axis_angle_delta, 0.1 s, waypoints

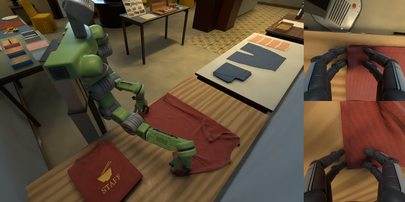R 434 -545 816, 0 0 -100, 99 -12 0, 42, tips 19 -29 147, 18 29 147, -18 29 147, -18 -29 147. L 289 -89 816, 0 0 -100, 85 53 0, 41, tips 18 28 147, 18 -28 147, -18 -28 147, -18 28 147. Base. Camera 226 -817 1694, 14 69 -71, 98 -21 -2

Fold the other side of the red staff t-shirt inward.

right position: 0.0 0.0 -0.1; rotation: -0.59 -0.14 0.79 0.4; gripper: 1.6; thumb: 0.0 1.4 -0.4; index: 0.0 -1.9 -0.5; middle: 0.0 -1.9 -0.5; ring: 0.0 1.9 -0.5
left position: 0.0 0.0 -0.2; rotation: 0.89 0.44 0.14 0.4; gripper: 1.0; thumb: 0.0 -1.6 -0.4; index: 0.0 2.2 -0.6; middle: 0.0 2.1 -0.6; ring: 0.0 -2.1 -0.6
base: 0.0 0.0 0.0
